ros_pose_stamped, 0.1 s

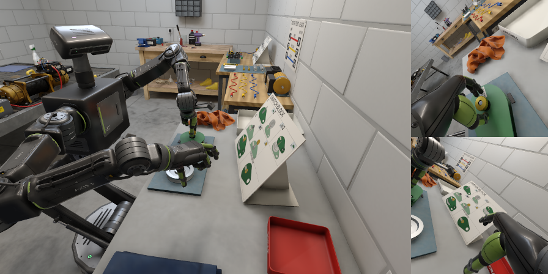R 521 -279 183, 32 32 -89, 62 65 45, 96, tips 15 -12 123, 24 105 124, 6 106 125, -10 40 66, -22 39 60. L 417 128 76, 0 0 -100, 11 -99 0, 44, tips 15 -17 124, 24 -76 125, 6 -77 126, -10 -41 63, -21 -39 57. Base. Camera 608 -769 575, -12 86 -50, 99 15 2
right_pose: {position: {x: 0.5210, y: -0.2789, z: 0.1828}, orientation: {x: 0.363, y: 0.902, z: 0.213, w: 0.091}}
right_gripper: {position: 0.0960}
right_thumb: {thumb_x: 0.0151, thumb_y: -0.0123, thumb_z: 0.1230}
right_index: {index_x: 0.0240, index_y: 0.1054, index_z: 0.1244}
right_middle: {middle_x: 0.0061, middle_y: 0.1063, middle_z: 0.1253}
right_ring: {ring_x: -0.0097, ring_y: 0.0397, ring_z: 0.0664}
right_little: {little_x: -0.0216, little_y: 0.0394, little_z: 0.0598}
left_pose: {position: {x: 0.4171, y: 0.1277, z: 0.0762}, orientation: {x: -0.998, y: -0.057, z: 0.000, w: 0.002}}
left_gripper: {position: 0.0445}
left_thumb: {thumb_x: 0.0148, thumb_y: -0.0170, thumb_z: 0.1243}
left_index: {index_x: 0.0239, index_y: -0.0764, index_z: 0.1254}
left_middle: {middle_x: 0.0063, middle_y: -0.0765, middle_z: 0.1255}
left_ring: {ring_x: -0.0097, ring_y: -0.0409, ring_z: 0.0633}
left_little: {little_x: -0.0214, little_y: -0.0392, little_z: 0.0568}
base: {forward: 0.0000, left: 0.0000, turn_left: 0.000}

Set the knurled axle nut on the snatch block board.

right_pose: {position: {x: 0.5208, y: -0.2790, z: 0.1829}, orientation: {x: 0.363, y: 0.902, z: 0.213, w: 0.091}}
right_thumb: {thumb_x: 0.0149, thumb_y: -0.0120, thumb_z: 0.1231}
right_index: {index_x: 0.0241, index_y: 0.1054, index_z: 0.1243}
right_middle: {middle_x: 0.0060, middle_y: 0.1063, middle_z: 0.1253}
right_little: {little_x: -0.0215, little_y: 0.0394, little_z: 0.0597}
left_pose: {position: {x: 0.4167, y: 0.1285, z: 0.0763}, orientation: {x: -0.992, y: 0.126, z: 0.000, w: 0.003}}
left_gripper: {position: 0.0542}
left_thumb: {thumb_x: 0.0148, thumb_y: -0.0122, thumb_z: 0.1242}
left_index: {index_x: 0.0239, index_y: -0.0813, index_z: 0.1253}
left_middle: {middle_x: 0.0063, middle_y: -0.0813, middle_z: 0.1257}
left_ring: {ring_x: -0.0097, ring_y: -0.0408, ring_z: 0.0645}
left_little: {little_x: -0.0212, little_y: -0.0391, little_z: 0.0591}
